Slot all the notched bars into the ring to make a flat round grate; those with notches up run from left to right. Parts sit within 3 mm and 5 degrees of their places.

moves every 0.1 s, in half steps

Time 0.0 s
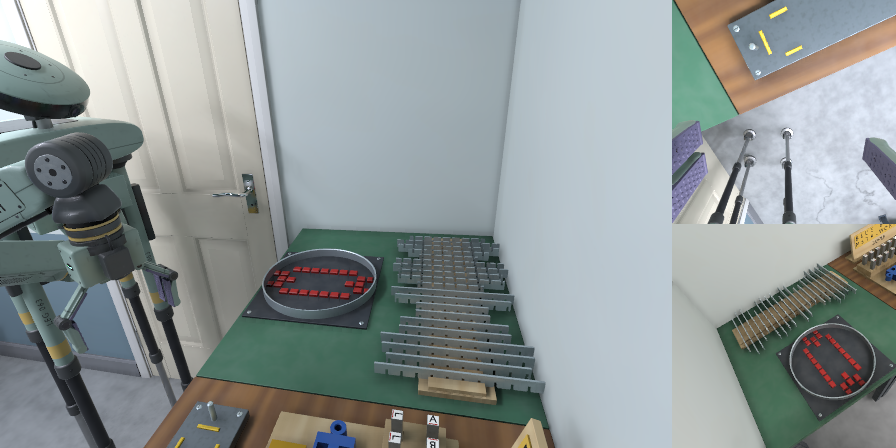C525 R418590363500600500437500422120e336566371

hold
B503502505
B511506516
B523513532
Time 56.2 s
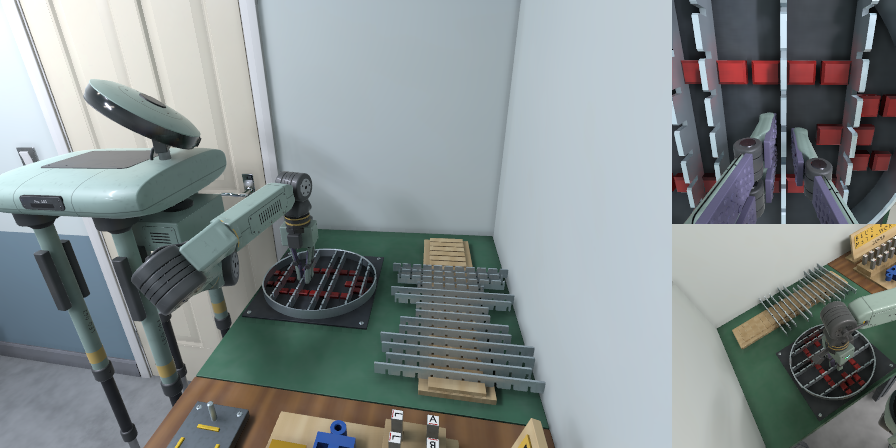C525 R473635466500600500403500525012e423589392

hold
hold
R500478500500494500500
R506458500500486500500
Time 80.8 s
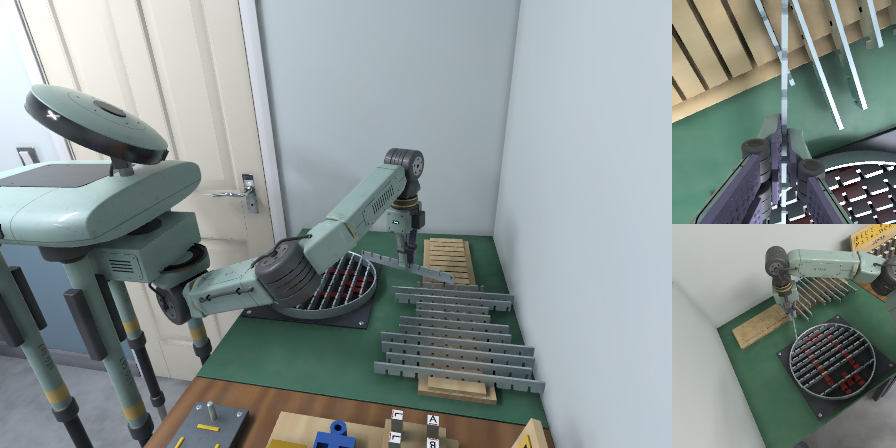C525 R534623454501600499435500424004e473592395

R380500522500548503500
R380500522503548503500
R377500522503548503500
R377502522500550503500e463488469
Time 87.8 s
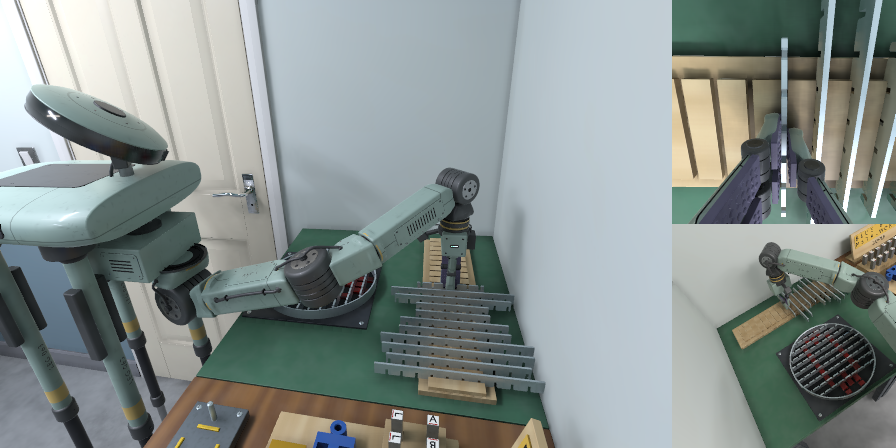C525 R563634441500600500477500403004e484602408

hold
hold
hold
R500482500
R499464502
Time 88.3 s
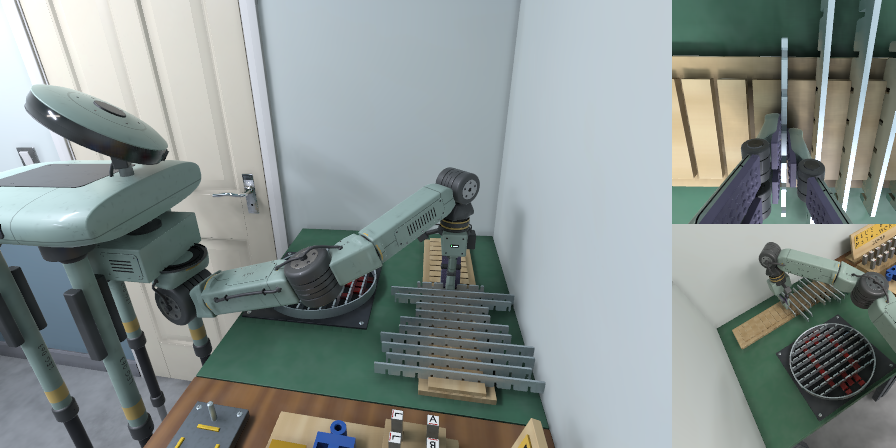C525 R563633441500600500477500403003e484602409

R489454504500506500500
R474454507500512500500
R443468512500526500500
R411482522500536500500
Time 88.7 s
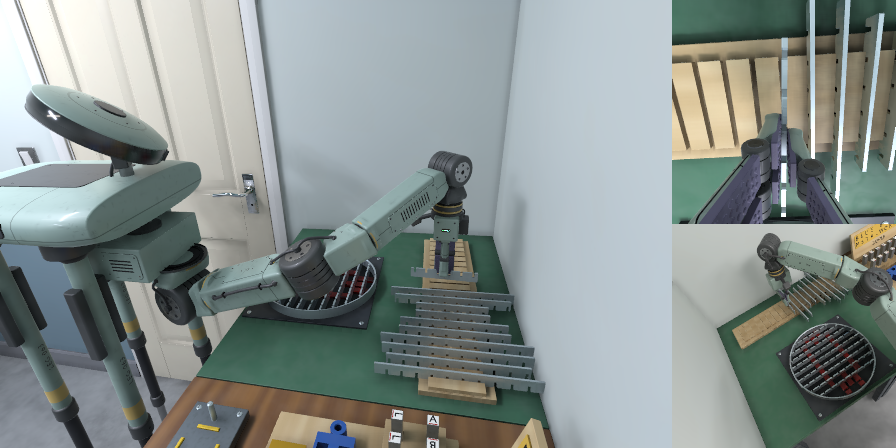C525 R557624443500600500467500406003e482597406

R392494526500542500500e452480423
R383500530500544503500e446470431
R381502530500544503500e448474441
R383500530502542504500e452478452
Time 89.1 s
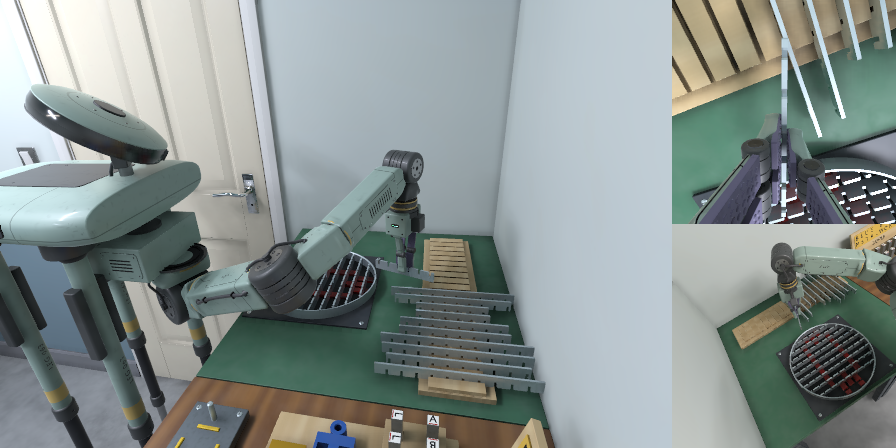C525 R533623449501600499439500420003e471593391

R381500530503544503500e458486457
R379500532502544501500e463490463
R381500530500544503500e462482471
R381500530500544503500e456470478
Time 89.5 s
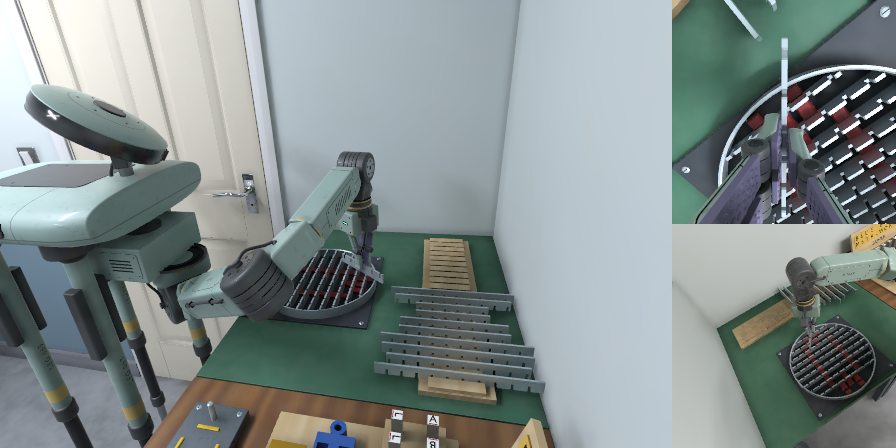C525 R508623456501600500417501444003e461589383

R381500530500544503500e460472482
R379502532502544501500e479494485
R383500530502542501500e488500490
R382500531503544503500e493496496
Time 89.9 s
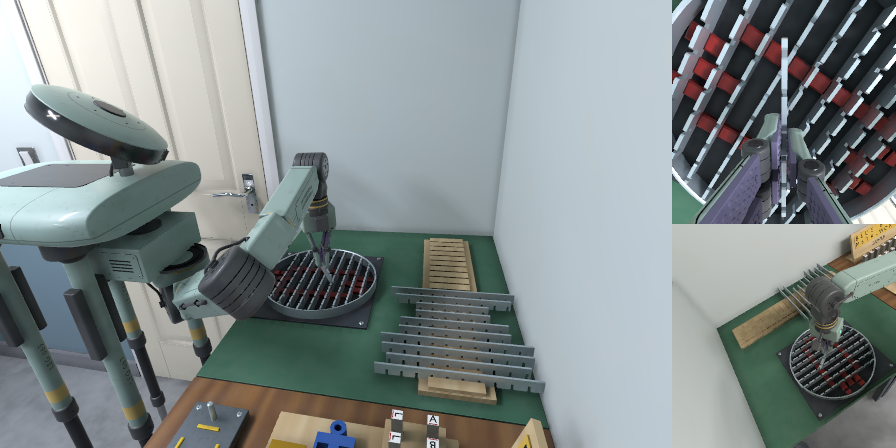C525 R482624463501600500404501473003e455585380

R389500529502544504500e497492503
R399500527500542503500e512500510
R413502523500544503500e521506515
R432502519502542501500e511498512
